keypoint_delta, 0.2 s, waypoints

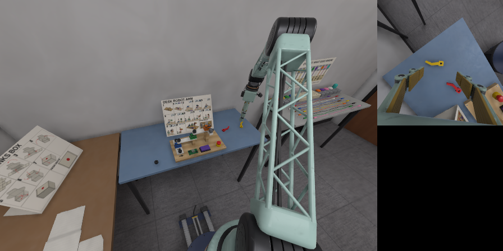R 462 701 927, -2 100 -2, -42 -3 -91, 111. Base. Camera 826, 0 66 75, 100 0 0

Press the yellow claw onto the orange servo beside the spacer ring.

R522551511500496508508504504 B500500500
